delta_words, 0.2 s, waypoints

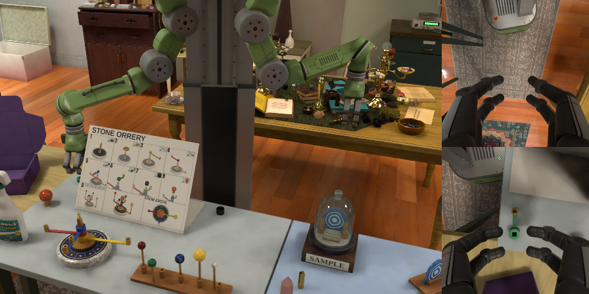R -487 798 1358, 1 100 0, -18 0 -98, 35, tips 18 -26 130, 18 25 130, -18 25 130, -18 -25 130. L 467 653 1481, 0 100 0, 26 0 97, 40, tips 18 28 147, 18 -28 147, -18 -28 147, -18 28 146. Base. Camera 847, 0 46 89, 100 0 0

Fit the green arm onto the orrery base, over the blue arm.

R right 6 down 8 away 1 cw 3t500500500i500500500m500500500r500499500 L right 0 tipaway 0 close 1i500499499m500499499r500500500 B500500500
